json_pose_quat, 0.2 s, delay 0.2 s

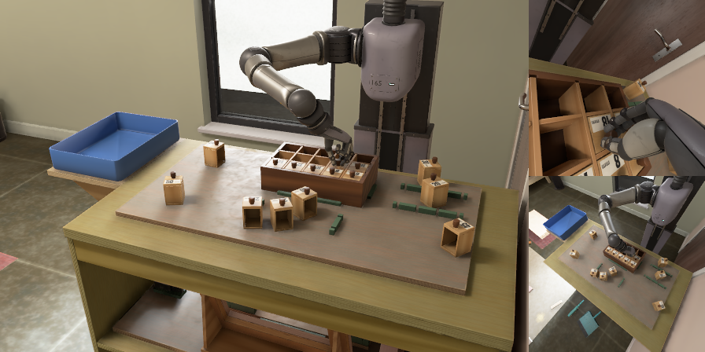R 417 -51 98, 0 2 -100, -54 84 1, 5, tips 13 31 105, 20 47 105, 5 50 105, -8 36 47. Base. Camera 1660 297 721, -81 -37 -46, -40 92 -3
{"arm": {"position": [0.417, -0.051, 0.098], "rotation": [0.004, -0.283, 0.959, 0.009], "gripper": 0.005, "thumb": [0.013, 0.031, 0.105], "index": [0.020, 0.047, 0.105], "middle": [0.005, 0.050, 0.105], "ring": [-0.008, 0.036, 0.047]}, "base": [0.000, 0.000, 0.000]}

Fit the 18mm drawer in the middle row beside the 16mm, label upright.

{"arm": {"position": [0.416, -0.052, 0.098], "rotation": [0.004, -0.283, 0.959, 0.008], "gripper": 0.004, "thumb": [0.013, 0.029, 0.105], "index": [0.020, 0.048, 0.106]}}
